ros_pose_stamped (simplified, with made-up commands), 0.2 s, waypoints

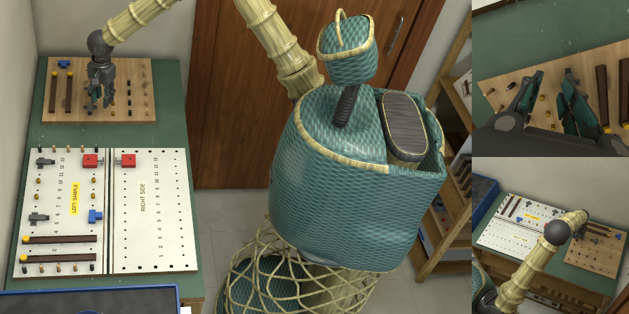R 776 -329 92, 0 1 -100, 92 -39 0, 36. Base. Camera 479 1203 1472, -9 -69 -72, -99 -1 14
pose: {position: {x: 0.7756, y: -0.3293, z: 0.0917}, orientation: {x: -0.834, y: -0.552, z: -0.003, w: 0.002}}
gripper: {position: 0.0360}
base: {forward: 0.0000, left: 0.0000, turn_left: 0.000}

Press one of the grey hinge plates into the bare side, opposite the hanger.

pose: {position: {x: 0.7943, y: -0.3634, z: 0.0919}, orientation: {x: -0.791, y: -0.612, z: 0.000, w: -0.002}}
